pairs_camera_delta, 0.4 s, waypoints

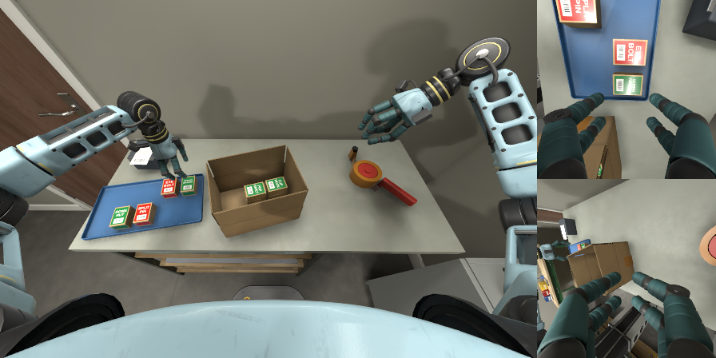R 273 -125 492, -62 44 65, 79 36 50, 14, tips 19 -15 131, 19 15 131, -19 15 131, -19 -15 131. L -303 -39 609, 1 58 82, -19 -80 57, 58, tips 19 37 131, 19 -37 131, -19 -37 131, -19 37 131. Base. Head 0 55. Camera 616, 0 -57 -82

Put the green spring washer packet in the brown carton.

R: position x=+0 y=+0 z=+0 grip=+1 thumb thumb_x=+0 thumb_y=+0 thumb_z=+0 index index_x=+0 index_y=+0 index_z=+0 middle middle_x=+0 middle_y=+0 middle_z=+0 ring ring_x=+0 ring_y=+0 ring_z=+0 | L: position x=-10 y=+20 z=+30 rotation rx=+0.3 ry=-0.1 rz=+0.8 grip=+1 thumb thumb_x=+0 thumb_y=+0 thumb_z=+0 index index_x=+0 index_y=+0 index_z=+0 middle middle_x=+0 middle_y=+0 middle_z=+0 ring ring_x=+0 ring_y=+0 ring_z=+0 | base forward=+0 left=+0 turn_left=+0.0
